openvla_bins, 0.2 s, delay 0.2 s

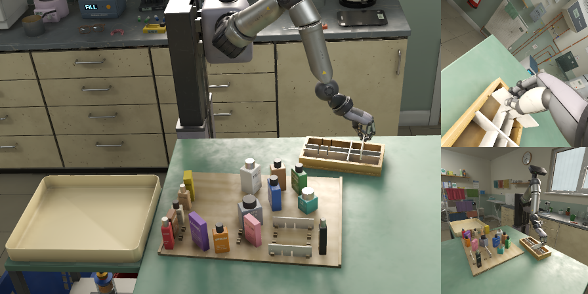R 441 -30 1780, 18 83 53, 93 3 -36, 0, tips 13 35 104, 20 44 105, 6 45 105, -8 36 47. Base. Camera 1102, -8 -82 -57

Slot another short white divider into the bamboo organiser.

127 129 128 128 128 128 0 128 128 128 128 128 128 128 128 128 128 128 128 128 128 128
